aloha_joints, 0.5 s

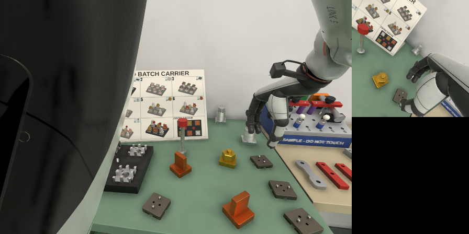R joints 42 17 89 19 67 -90, 592 -310 934, -1 2 -100, 97 24 0, 61, tips 21 25 177, 33 108 178, 9 108 178, -14 57 94, -30 55 84. Torso joints 361. Base. Camera 127 -115 1180, 91 13 -40, 14 -99 -1
[0.731, 0.305, 1.561, 0.328, 1.164, -1.570, 0.45, 0.021, 0.025, 0.177, 0.033, 0.108, 0.178, 0.009, 0.108, 0.178, -0.014, 0.057, 0.094, -0.030, 0.055, 0.084, 0.361, 0.000, 0.000, 0.000]

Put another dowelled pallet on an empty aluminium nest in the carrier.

[0.743, 0.398, 1.590, 0.428, 1.041, -1.647, 0.45, 0.021, 0.026, 0.177, 0.033, 0.108, 0.178, 0.009, 0.108, 0.178, -0.014, 0.057, 0.093, -0.030, 0.055, 0.084, 0.362, 0.000, 0.000, 0.000]
